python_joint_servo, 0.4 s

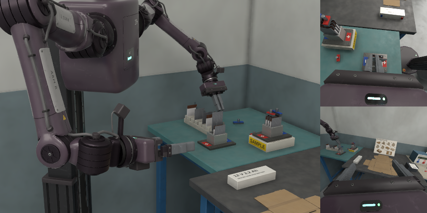R joints 5 113 -80 110 67 49 -105, 342 -375 351, 61 78 -14, 79 -58 20, 110. L joints 53 98 -94 82 -26 42 -139, 367 541 163, 41 -46 -79, -75 -67 1, 7. Torso joints 923. Base. Camera 532 -1297 732, -22 93 -29, 97 23 1
right.servo_j([0.094, 1.978, -1.390, 1.926, 1.177, 0.852, -1.840])
right.gripper.move(0.110)
left.servo_j([0.924, 1.707, -1.648, 1.438, -0.448, 0.724, -2.432])
left.gripper.move(0.007)
torso.move(0.923)
base.move(0.000, 0.000, 0.000)

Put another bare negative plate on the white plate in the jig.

right.servo_j([0.094, 1.979, -1.393, 1.926, 1.180, 0.853, -1.840])
left.servo_j([0.921, 1.692, -1.652, 1.445, -0.431, 0.707, -2.416])
left.gripper.move(0.000)
